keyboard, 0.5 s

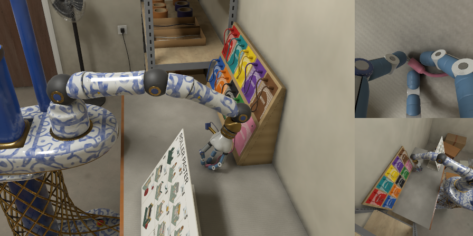R 115 945 1046, -43 90 -6, 89 44 13, 21, tips 0 -19 147, 16 8 146, -16 8 146. Base. Camera 963, 0 57 82, 100 1 0

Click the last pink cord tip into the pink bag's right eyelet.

> x14 thumb 0 -3 0 index -11 -6 -1 middle 11 -6 -2
